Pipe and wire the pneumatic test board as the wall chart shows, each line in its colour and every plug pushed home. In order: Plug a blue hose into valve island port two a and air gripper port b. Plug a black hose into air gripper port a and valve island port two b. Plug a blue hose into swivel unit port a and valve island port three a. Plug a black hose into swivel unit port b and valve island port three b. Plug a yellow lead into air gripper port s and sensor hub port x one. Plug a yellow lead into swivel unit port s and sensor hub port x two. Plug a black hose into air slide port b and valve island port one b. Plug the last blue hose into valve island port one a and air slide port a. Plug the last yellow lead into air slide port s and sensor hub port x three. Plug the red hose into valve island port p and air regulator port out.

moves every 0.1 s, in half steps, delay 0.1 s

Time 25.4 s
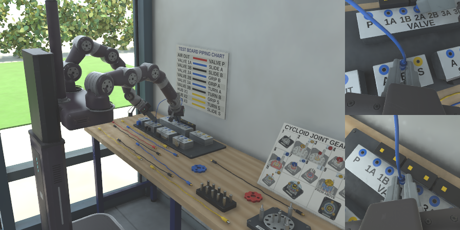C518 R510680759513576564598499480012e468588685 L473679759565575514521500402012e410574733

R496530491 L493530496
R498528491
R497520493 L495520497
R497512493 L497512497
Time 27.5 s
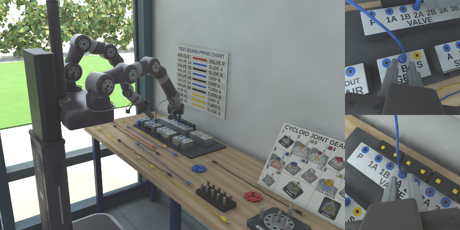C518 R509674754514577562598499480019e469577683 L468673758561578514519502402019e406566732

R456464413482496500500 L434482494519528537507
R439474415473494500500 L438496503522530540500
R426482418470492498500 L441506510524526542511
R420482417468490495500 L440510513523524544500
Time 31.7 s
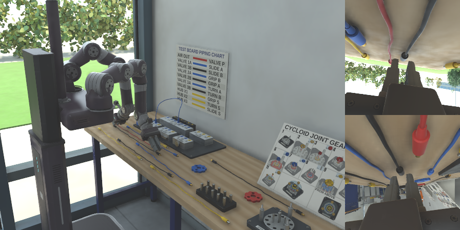C518 R481692666544564438581500558016e451584696 L407690773455564563419500442016e420586729

R498522500 L500520498
R498512498 L500510498
R498508498502500500484 L498510498498502500484
hold
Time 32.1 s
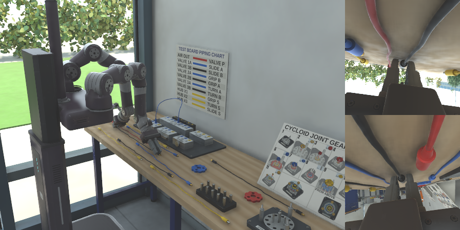C518 R481694666545564438581500558014e451589696 L408693773455563564419501442016e420590729

R502508500
hold
hold
L497510497496500499500
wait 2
R502498502 L497498497
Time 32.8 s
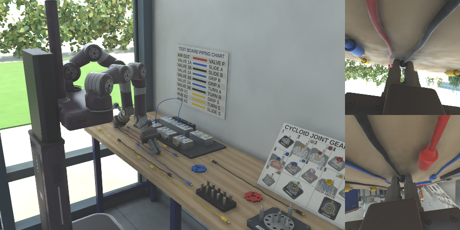C518 R481694665545564437581500558012e451589696 L408693773456563564418501443011e421590729

R501484504 L499484496496498499500
R500460508508502500500 L506462493495494493500
R495442513514504501500 L511444488496488483500
R496440518522506501500 L513440486491480474500
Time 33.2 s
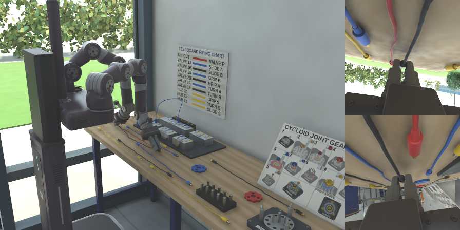C518 R481689668544567440582498558012e451583696 L409688772457567561420503440011e420585729

R499444524531510501500 L519444488487474464500
R502448529534512501500 L525448489486470460500
R502450529534512501500 L527448489487470458500
R502448529534512501500 L529446490487470456500
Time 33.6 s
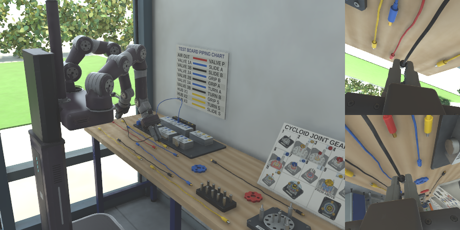C518 R481677673540580455586486550012e451565691 L414676770468582547435517426011e414566730

R502446527536514504500 L527446489487470456500
R502448529538512504500 L529446490489470455500
R503448531538512504500 L531446490489472455500
R504456538538512506500 L531452488487474454500
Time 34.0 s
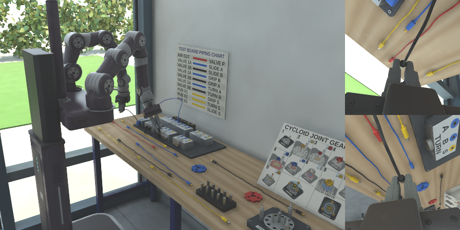C518 R481665680535590475590475536012e451548682 L420664768489593535461528412011e403550730

R506468548537510508500 L534462485485474454500
R512488566541508511500 L541478480483476455500
R519504582544508516500 L548492478481478455500
R521516593545508518500 L551504474479480455500
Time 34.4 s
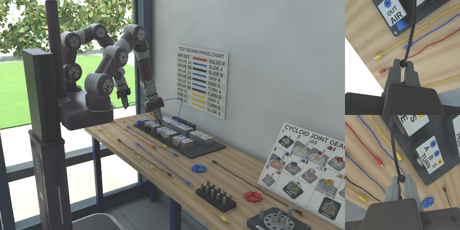C518 R483660693527596500594474521012e452539674 L428658764516596525488527404011e395542729

R526520598545510518500 L553508475479480455500
R535520592543514518500 L549512482482482459500
R549518586543518518500 L549516490485486466500
R564520582542520515500 L549520500488488471500
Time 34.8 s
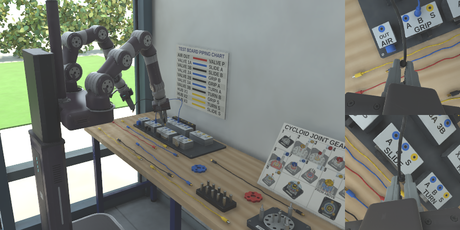C518 R489665713515594529598483504012e460546674 L440660760542589516508514401011e396544732

R575522578540520513500 L549522509489488473500
R578520576541520511500 L548524513493488476500
R574518575539518510500 L548524513494490478500
R560518574531514507500 L551524511496492481500
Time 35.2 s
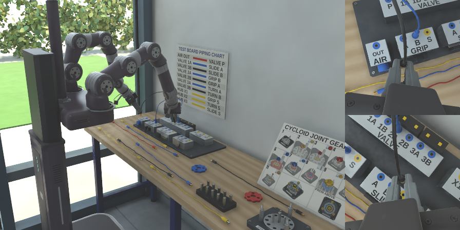C518 R505670730511584553599496486012e470560675 L451666762557581514518504402011e400553737

R543516573522510503500 L553522511497494487500
R527512571512506501500 L554522514
R516510567 L553520511
R510506549 L540516507500500498500
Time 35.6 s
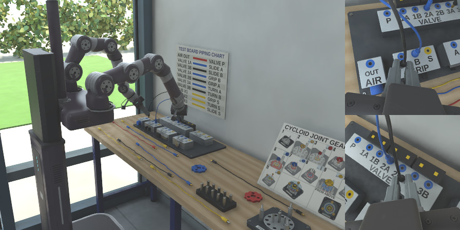C518 R513674746512577563598501480012e474575678 L463671765562577514521500402011e406561740

R506504530 L523510505
R501500515 L512502501
L502500498
hold
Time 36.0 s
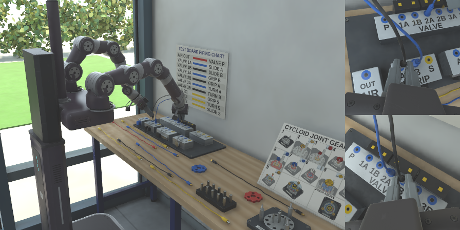C518 R515675752513577563598501480012e472581681 L468673766563577514521500402011e410565740

hold
hold
L498498498
R497500497
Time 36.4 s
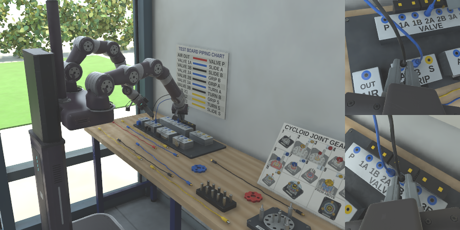C518 R515675752513577563598501480012e472581681 L468673767563577514521500402011e410566740

hold
hold
hold
R496506499 L498508500
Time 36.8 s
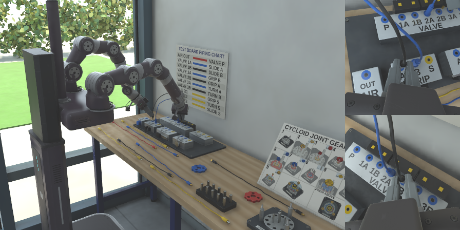C518 R515675752513577563598501480012e472581681 L468673766563577514521500402011e410565740

R496516499498500498500 L496516499
R498518500 L496518499502500500500
R498516500 L498516500
R498514498 L498514498
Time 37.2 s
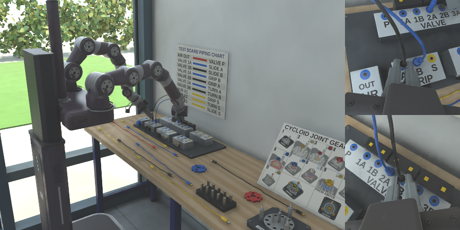C518 R514679752513577562598500480012e472584681 L468676767562577514521501402011e410568741

R497512495 L497514497
R497512495
hold
hold
